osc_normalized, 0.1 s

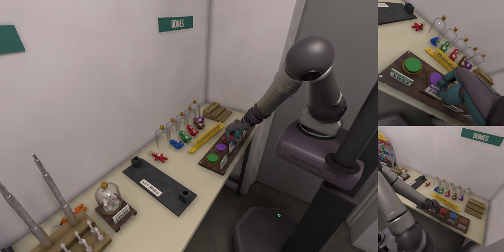R 350 137 930, -4 -2 -100, 98 21 -5, 0, tips 15 42 123, 24 53 125, 7 53 125, -10 43 56, -22 42 51. Base. Camera -43 797 1499, 62 -57 -54, -68 -73 0

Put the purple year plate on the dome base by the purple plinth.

[0.003, -0.001, -0.001, -0.002, -0.001, 0.004, 1.00, -0.001, -0.006, 0.006, 0.000, 0.000, 0.000, 0.001, -0.007, -0.006, 0.000, 0.000, 0.000, 0.000, 0.000, 0.000, 0.000, 0.000, 0.000]
